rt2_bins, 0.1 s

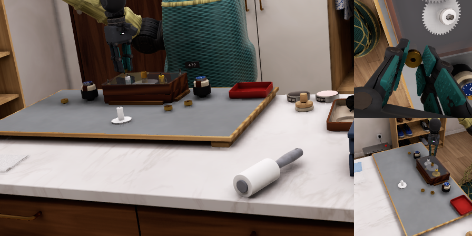R 617 -141 127, 0 0 -100, 78 -63 0, 22. Camera 2529 616 540, -91 -28 -29, -25 96 -13

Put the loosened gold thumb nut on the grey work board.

0 128 128 128 128 128 170 229
